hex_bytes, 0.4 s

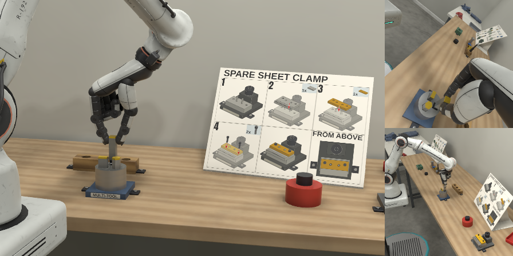R -182 347 1386, 0 100 0, -99 0 17, 2, tips 21 49 176, 23 81 178, 9 64 89, -15 61 79, -32 60 72. Camera 479, 1 23 97, 100 -2 0

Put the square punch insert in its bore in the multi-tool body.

80280494A800800800FF6800800800800800800800800800800800800800800800
